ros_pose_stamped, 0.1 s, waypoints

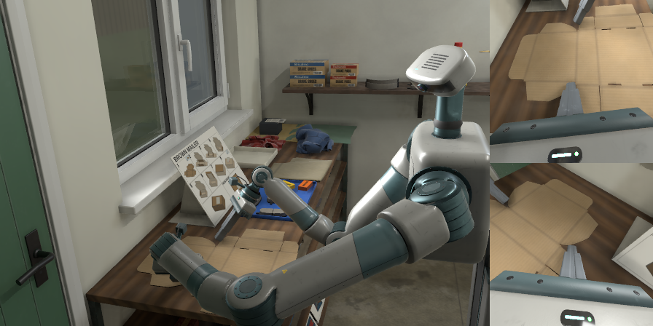R 737 -134 19, 53 35 -77, 53 -85 -2, 0. L 736 124 19, 13 -63 -76, -98 -21 0, 0. Base. Camera 164 1217 821, 30 -89 -34, -95 -31 -6
right_pose: {position: {x: 0.7366, y: -0.1342, z: 0.0192}, orientation: {x: -0.906, y: -0.254, z: -0.323, w: 0.102}}
right_gripper: {position: 0.0000}
left_pose: {position: {x: 0.7359, y: 0.1243, z: 0.0193}, orientation: {x: 0.730, y: -0.590, z: 0.267, w: 0.219}}
left_gripper: {position: 0.0000}
base: {forward: 0.0000, left: 0.0000, turn_left: 0.000}

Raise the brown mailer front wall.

right_pose: {position: {x: 0.7252, y: -0.1400, z: 0.0173}, orientation: {x: -0.907, y: -0.254, z: -0.320, w: 0.100}}
left_pose: {position: {x: 0.7344, y: 0.1173, z: 0.0180}, orientation: {x: 0.728, y: -0.593, z: 0.266, w: 0.217}}
